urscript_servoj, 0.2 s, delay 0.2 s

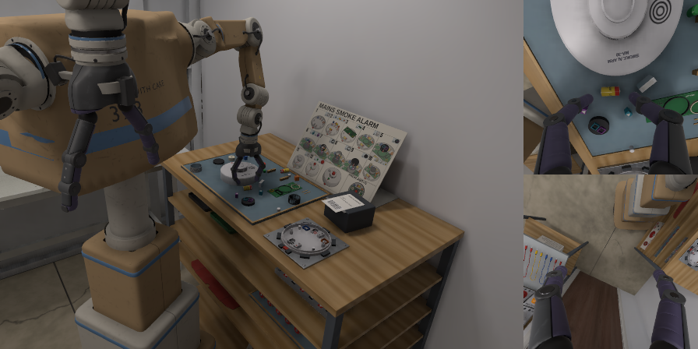R joints 150 41 -115 121 -84 46 73, 291 -287 464, 0 0 -100, 0 100 0, 126, tips 0 -74 146, 0 74 147. L joints 29 94 -98 117 -22 -21 -33, 86 496 53, 0 0 -100, 65 76 0, 53, tips 0 35 146, 0 -34 147. Torso joints 679. Base. Camera 657 -624 707, -37 81 -45, 90 44 5
servoj([2.6243, 0.7121, -2.0014, 2.1128, -1.4613, 0.8083, 1.2728]) # right
rq_move(0) # right
set_thumb([0.000, -0.074, 0.146]) # right
set_index([0.000, 0.074, 0.147]) # right
servoj([0.5014, 1.6449, -1.7095, 2.0448, -0.3923, -0.3747, -0.5736]) # left
rq_move(148) # left
set_thumb([0.000, 0.035, 0.146]) # left
set_index([0.000, -0.034, 0.147]) # left
set_torso([0.679])
set_base([0.000, 0.000, 0.0000])

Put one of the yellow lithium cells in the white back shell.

servoj([0.4725, 1.5707, -1.7330, 1.9728, -0.3275, -0.3804, -0.5879]) # left
rq_move(178) # left
set_thumb([0.000, 0.027, 0.146]) # left
set_index([0.000, -0.027, 0.147]) # left
set_base([0.000, 0.000, -0.0001])
